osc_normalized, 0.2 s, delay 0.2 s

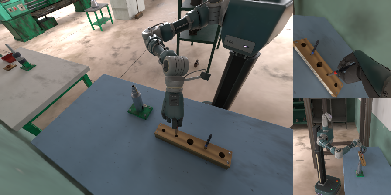R 571 77 947, 1 0 -100, 74 68 0, 4, tips 16 37 124, 24 56 125, 6 56 125, -10 41 58, -21 40 53. Base. Camera 788 265 1431, -32 -58 -75, -79 60 -13

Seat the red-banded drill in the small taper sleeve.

[0.022, -0.209, 0.170, 0.002, 0.000, -0.192, 1.00, 0.000, 0.000, 0.000, 0.000, 0.000, 0.000, 0.000, 0.000, 0.000, -0.005, 0.006, -0.007, 0.000, 0.000, 0.000, 0.000, 0.000, 0.000]
